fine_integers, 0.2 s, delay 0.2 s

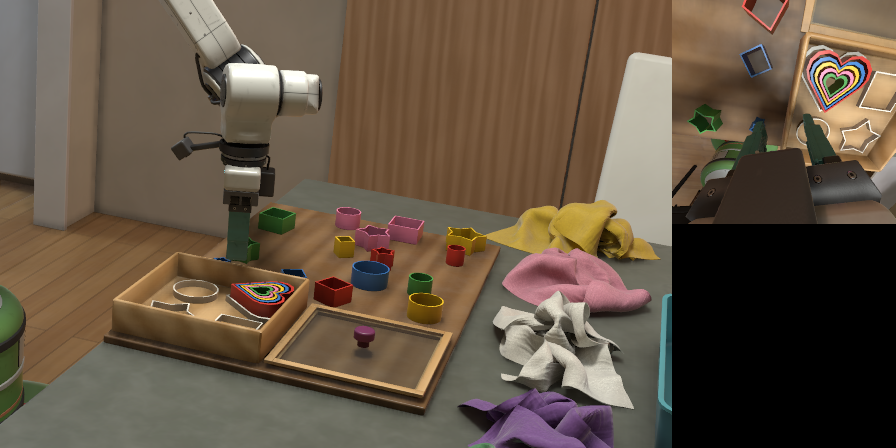R 667 -126 87, 1 0 -100, 48 -88 1, 53. Base. Camera 1384 -1466 643, -37 87 -32, 90 42 11
66653,-12568,8743,30391,7760,167,5276,0,0,0

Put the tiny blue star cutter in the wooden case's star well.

62291,-8736,7258,31102,4511,18,3326,2,1,3
